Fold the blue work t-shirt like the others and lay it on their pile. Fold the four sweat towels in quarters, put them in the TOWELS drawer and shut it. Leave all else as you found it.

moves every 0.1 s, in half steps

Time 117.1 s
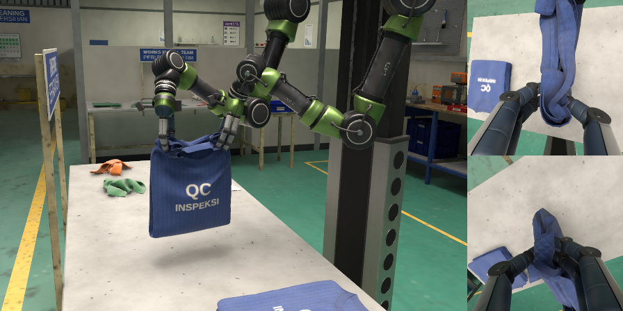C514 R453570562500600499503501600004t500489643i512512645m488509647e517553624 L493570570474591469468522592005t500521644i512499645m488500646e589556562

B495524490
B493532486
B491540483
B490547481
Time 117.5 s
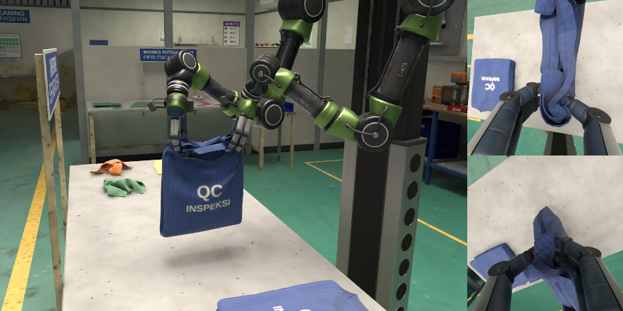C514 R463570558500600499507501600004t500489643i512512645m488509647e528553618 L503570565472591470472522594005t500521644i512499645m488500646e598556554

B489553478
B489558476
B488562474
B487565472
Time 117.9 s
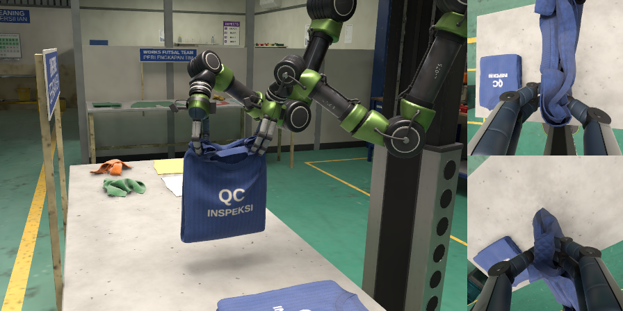C514 R479570551500600499515501599004t500489643i512512645m488509647e547553607 L520570555470591472479522595005t500521644i512499645m488500646e613556538

B487568471
B487570471
B486570471
B486568471
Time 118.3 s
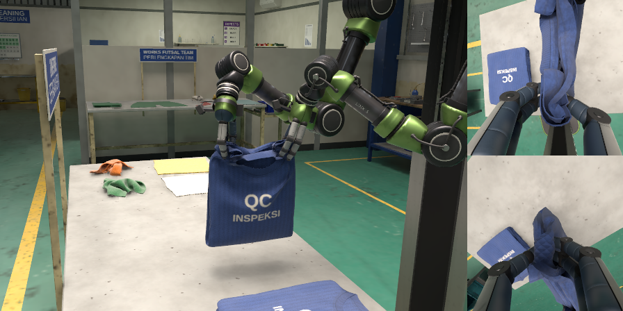C514 R498570542500600500523500597004t500489643i512512645m488509647e570553592 L538570542468591475488522597005t500521644i512499645m488500646e629556517

B487566472
B488563474
B489558475
B489553477
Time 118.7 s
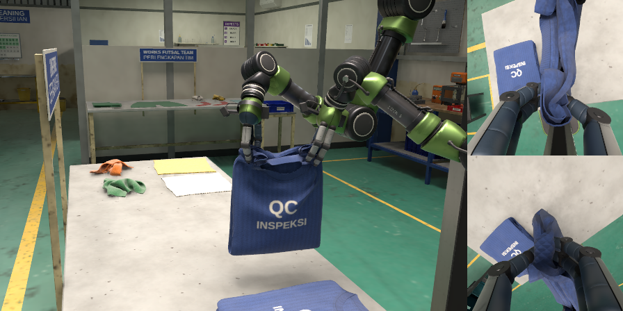C514 R513570532500600500531500595004t500490643i512512645m488509647e589553576 L554570529466591478496522597004t500521644i512499645m488500646e642556497

B490547480
B492541483
B493533486
R499500504500500500500 B495525490
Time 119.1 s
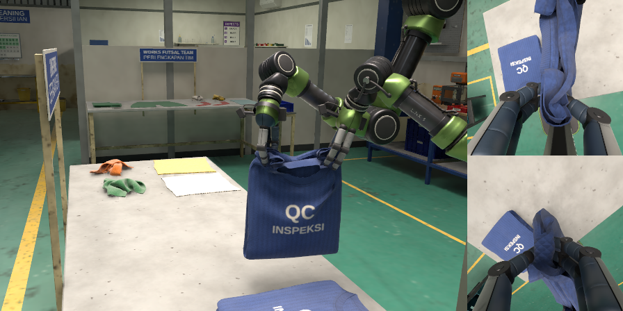C514 R522570525500600500535500594004t500490643i512512645m488509647e602553565 L563570520465591480500522598004t500521644i512499645m488500646e650556483

B496516493
B498508496
hold
hold
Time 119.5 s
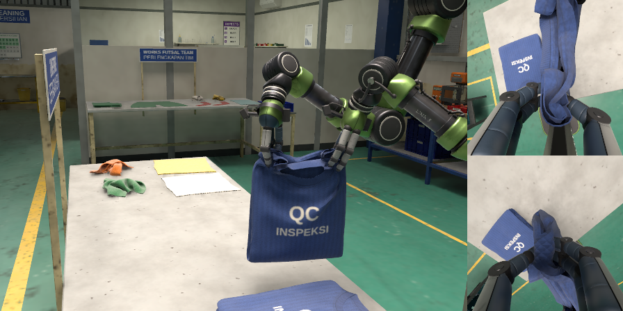C514 R524570524500600500536500593004t500490643i512512645m488509647e605553562 L564570519465591480501522598004t500521644i512499645m488500646e652556479

hold
hold
hold
hold
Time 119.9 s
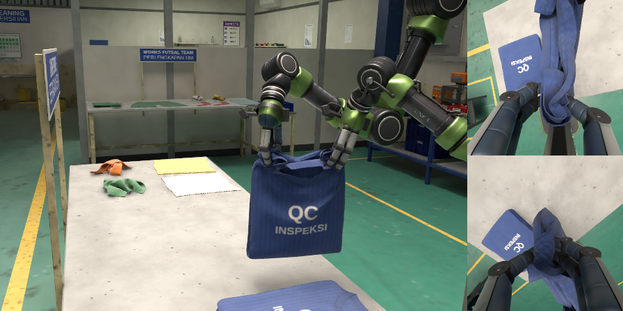C514 R523570525500600500536500593004t500490643i512512645m488509647e605553562 L564570519465591480501522598004t500521644i512499645m488500646e652556479

hold
hold
hold
hold
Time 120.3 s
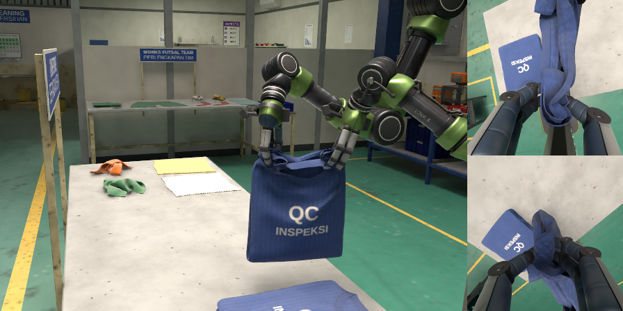C514 R523570525500600500536500593004t500490643i512512645m488509647e605553562 L564570519465591480501522598004t500521644i512499645m488500646e652556479

hold
hold
hold
hold
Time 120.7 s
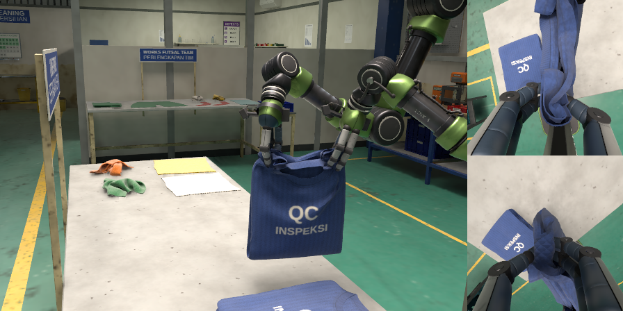C514 R523570525500600500536500593004t500490643i512512645m488509647e605553562 L564570519465591480501522598004t500521644i512499645m488500646e652556479

hold
R499498496 L498498491498502501500
R496498491 L494498484496506501500
R493498486500502502500 L490498475493508502500
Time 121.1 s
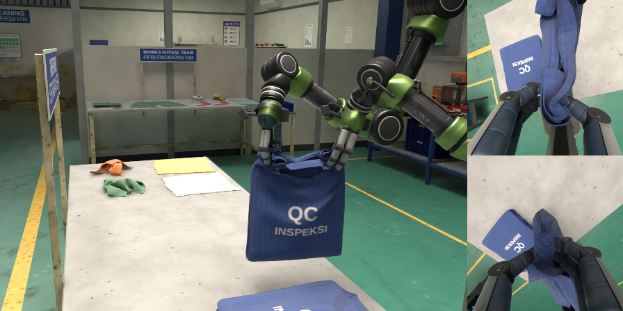C514 R523570524500600500536500593004t500490643i512512645m488509647e604552562 L563570518464591479503524597004t500521644i512499645m488500646e652556479

R490498483 L487500470491510504500
R489498479499502504500 L483500463488512505500
R488496476 L482500456486514505500
R486496474499502504500 L478498451486516505500
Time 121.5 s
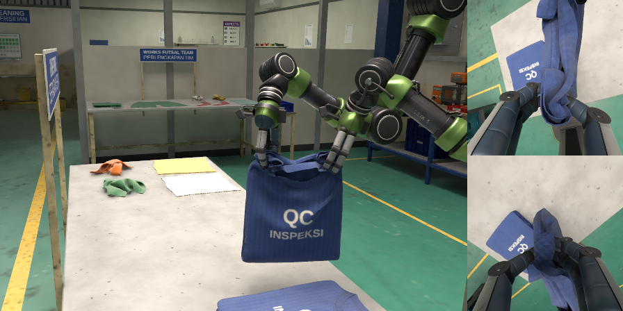C514 R520570521499600499537501593004t500490643i512512645m488509647e603552560 L560570511460588476509530595004t500521644i512499645m488500646e651556478

R482496473499502504500 L475498446484516506500
R479498468499502504500 L472498441482518506500
R478498465499502504500 L469498436480520507500
R478498463499502504500 L467498434480522507500
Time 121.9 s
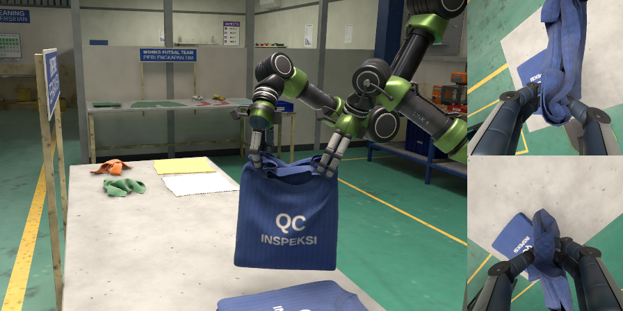C514 R516570515497600499538502592004t500490643i512512645m488509647e600550558 L554570501454584471518541590004t500520644i512499645m488500646e650555477

R478498463497502505500 L465498433480522507500
R478496463497502505500 L465498433480522507500
R478496463497502505500 L465498433480522507500
R480498464499504504500 L464498433480520507500
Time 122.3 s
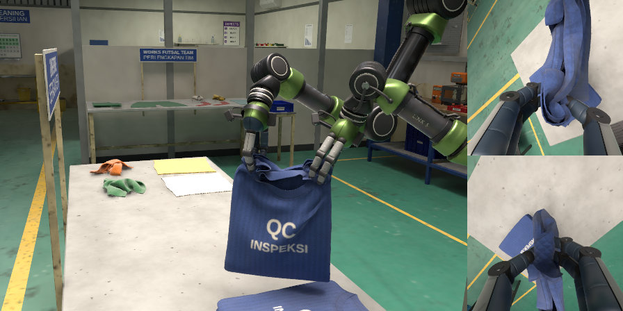C514 R512570509494600497539505592004t500490643i512512645m488509647e597548555 L547570489446578468528552581004t500520644i512499645m488500646e648555475

R478496463499504506500 L464498433480520507500
R481498462 L463498435480522507500
R481496462499502506500 L463500435478522507500
R483496463 L461500434480522505500
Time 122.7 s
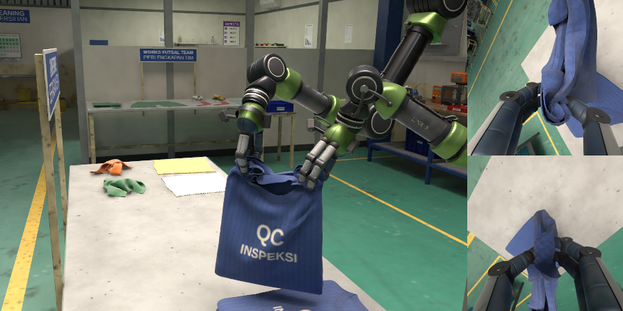C514 R508570503492600497540506591004t500490643i512512645m488509647e594546552 L540570478439572466535562570004t500520644i512499645m488500646e646554472

R483496463499502504500 L461498434481522503500
R483498461497502503500 L461498436482522499500
R481498460497504505500 L459496436482522499500
R483498461 L459498436482522497500
